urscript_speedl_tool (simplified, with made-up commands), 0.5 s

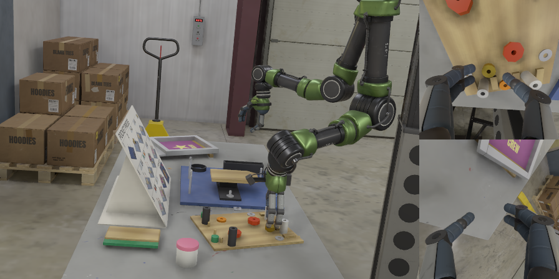R 204 446 2106, -38 86 33, -65 -51 56, 52, tips 0 -35 145, 12 34 146, -12 34 147. L 219 539 1291, 0 100 0, -5 0 100, 48, tips 0 33 146, 12 -32 146, -12 -33 147. Base. Camera 587, 2 24 97, 100 -8 0

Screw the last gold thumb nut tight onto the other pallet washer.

right: speedl(in_tool([0.000, 0.000, 0.000, 0.00, 0.00, 0.00]), a=5)
right: rq_move(149)
right: set_thumb([0.000, 0.000, 0.000])
right: set_index([0.000, 0.000, 0.000])
right: set_middle([0.000, 0.000, 0.000])
left: speedl(in_tool([-0.001, 0.001, 0.030, 0.00, 0.00, 0.00]), a=5)
left: rq_move(194)
left: set_thumb([0.000, -0.019, 0.000])
left: set_index([0.000, 0.013, 0.000])
left: set_middle([0.000, 0.016, 0.000])
set_base([0.000, 0.000, 0.000])
